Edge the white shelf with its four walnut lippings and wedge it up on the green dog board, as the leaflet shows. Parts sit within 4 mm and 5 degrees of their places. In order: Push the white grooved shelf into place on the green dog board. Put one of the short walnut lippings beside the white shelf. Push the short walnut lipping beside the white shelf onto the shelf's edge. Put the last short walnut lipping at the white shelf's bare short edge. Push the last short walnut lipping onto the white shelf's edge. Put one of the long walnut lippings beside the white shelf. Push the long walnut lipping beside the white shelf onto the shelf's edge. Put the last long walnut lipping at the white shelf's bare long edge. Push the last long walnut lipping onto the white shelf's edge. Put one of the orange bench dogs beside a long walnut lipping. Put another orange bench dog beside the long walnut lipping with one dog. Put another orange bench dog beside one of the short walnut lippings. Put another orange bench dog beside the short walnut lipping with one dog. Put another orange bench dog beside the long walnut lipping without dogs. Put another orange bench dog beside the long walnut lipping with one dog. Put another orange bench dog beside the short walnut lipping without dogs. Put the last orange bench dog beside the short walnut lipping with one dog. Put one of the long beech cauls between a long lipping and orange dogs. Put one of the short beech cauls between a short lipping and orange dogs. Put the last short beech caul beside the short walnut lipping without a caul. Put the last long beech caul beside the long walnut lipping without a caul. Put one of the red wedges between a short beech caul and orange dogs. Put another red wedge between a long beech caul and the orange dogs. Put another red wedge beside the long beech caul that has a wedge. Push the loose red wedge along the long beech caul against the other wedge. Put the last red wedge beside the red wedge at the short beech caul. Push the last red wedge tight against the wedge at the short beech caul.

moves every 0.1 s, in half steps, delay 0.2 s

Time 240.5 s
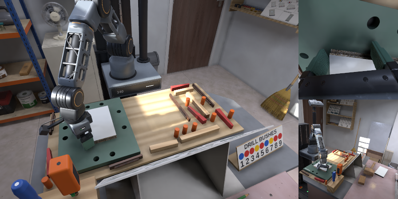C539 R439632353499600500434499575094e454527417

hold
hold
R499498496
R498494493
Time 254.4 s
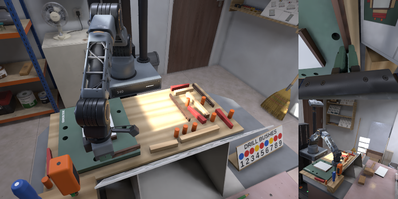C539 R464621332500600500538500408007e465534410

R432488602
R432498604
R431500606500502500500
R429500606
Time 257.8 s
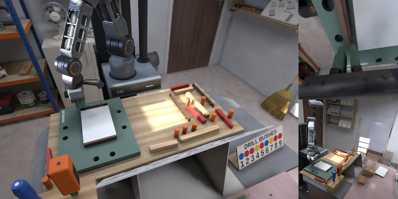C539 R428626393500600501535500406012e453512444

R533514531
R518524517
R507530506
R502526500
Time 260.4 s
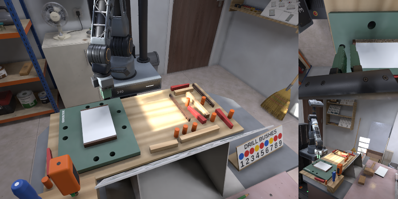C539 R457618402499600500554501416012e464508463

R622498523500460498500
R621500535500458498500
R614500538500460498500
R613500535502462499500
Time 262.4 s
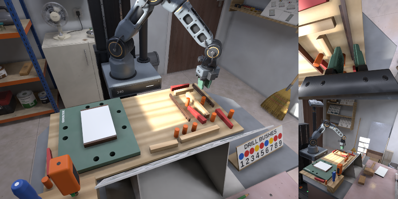C539 R573625429499600499595501533025e509523452

hold
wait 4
R499500498
hold
hold
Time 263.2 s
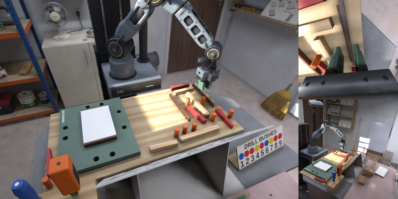C539 R573626429500600499595500533025e509523452

hold
R500514502
R500532502
R500546502
R500550502
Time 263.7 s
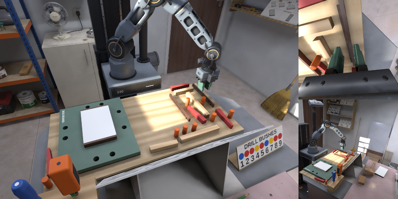C539 R573627429500600499595500533025e510524452

R500538500
R500524500500500498484
R500510500
R500506500
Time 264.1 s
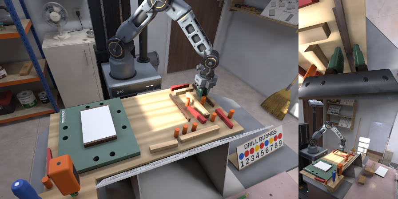C539 R573637429500600500595500533025e514528451

hold
hold
hold
R500482500500500500496
R500462500500500500504
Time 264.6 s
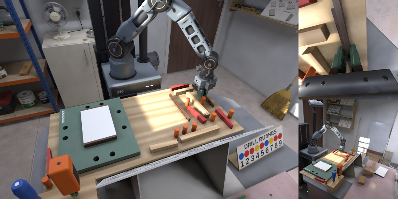C539 R573637429500600500595500533013e515528450

R497442497500502500500
R489434495500506500500
R461438482500524500500
R430450468500544502500
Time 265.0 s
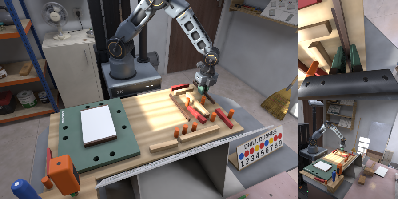C539 R573629429500600500595500532013e509523452

R404464455500560500500
R389474449500568500500
R382484447501574502500
R382490447501574502500
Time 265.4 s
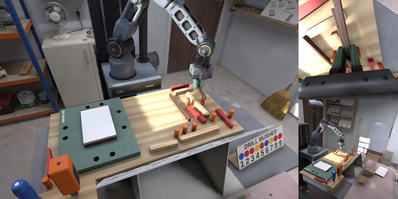C539 R557619421501600499600499499013e495515452

R380496444500574502500
R380498444500574502500
R380500444500574502500
R380502444500576502500
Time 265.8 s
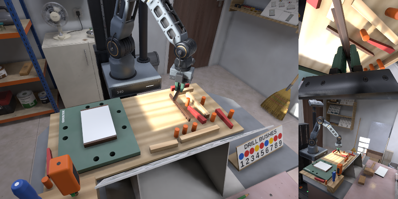C539 R536617412501600500589499454013e484511453

R380502444500576502500
R380502444500574502500
R380500444500574502500
R380500446500574502500
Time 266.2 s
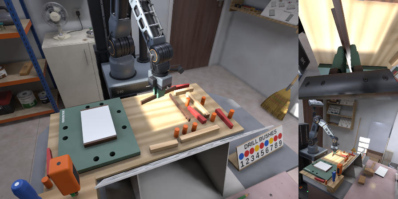C539 R511617400501600500553500415013e475510453

R380500444500576502500
R380502444500576502500
R380502444501576502500
R378502444500576502500
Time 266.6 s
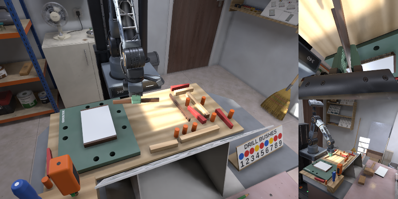C539 R483617388501600500495500400013e468510449

R379504442500574502500
R380506444500574502500
R380510444500574502500
R382516445500574502500
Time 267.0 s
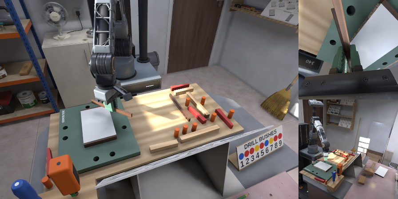C539 R461617378501600500450500413013e463512443

R394526448500566502500
R410534456500556502500
R441536472500538502500
R469534486500520502500
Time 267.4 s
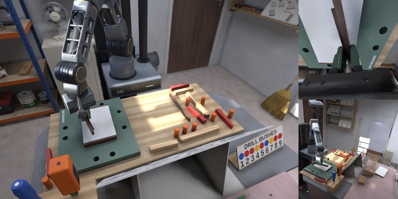C539 R435621366500600500412500453013e453519429

R489522493
hold
R500500500
hold
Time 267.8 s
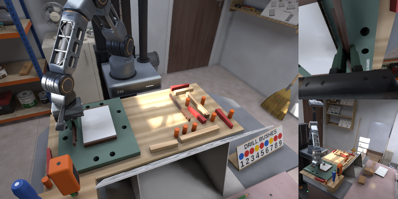C539 R429627363499600500406499465013e450522426

R500502500
R500514500
R500524500
R500524500
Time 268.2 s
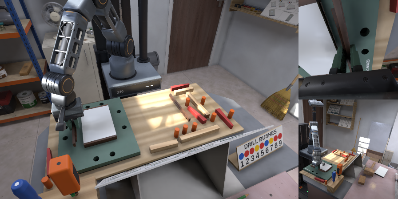C539 R429627363499600500406499465013e450522426

R500518500
R500510500
R500504500500500500515
R500500500500500500505
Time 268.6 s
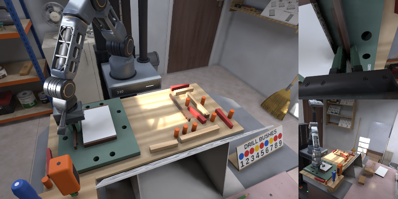C539 R429632363499600500406499465013e449524423

hold
hold
hold
hold
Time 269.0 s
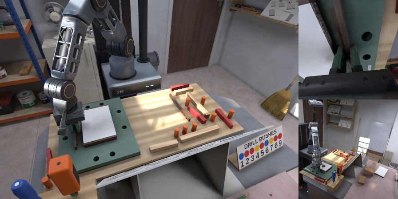C539 R429632363499600500406499465018e449524423

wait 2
R500486500
R498474500
R491470496
R480478491
R469492486500500498500
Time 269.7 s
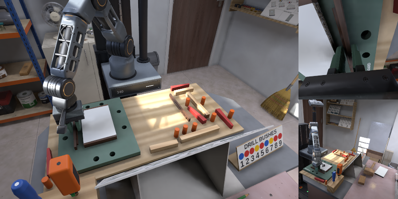C539 R429629363499600500406499465018e450523425

R467506485
R478522490
R491532496
R500528500
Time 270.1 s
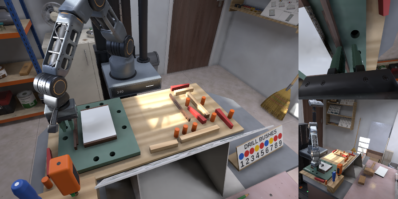C539 R422627361500600500406500465018e447525423

R500518500
R505508503
R511502505
R519500507
